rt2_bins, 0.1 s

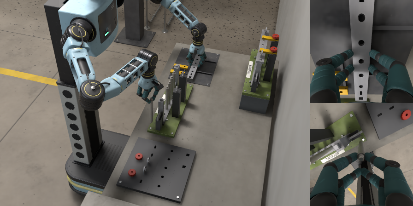R 361 -166 179, 0 -1 -100, -45 -89 0, 8, tips 19 -12 130, 19 12 130, -19 5 128, -19 -5 128. L 466 385 13, 0 0 -100, 100 0 0, 29, tips 19 22 130, 19 -23 130, -19 -23 130, -19 22 130. Base. Camera 779 -1359 1319, -23 70 -68, 95 31 0

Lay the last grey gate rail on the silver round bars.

0 131 141 127 128 128 128 255 128 128 128 128 128 128 128 128 128 128 128 128 128 128 133 128 128 128 223 128 128 128 128 128 128 128 128 128 128 128 128 128 128 128
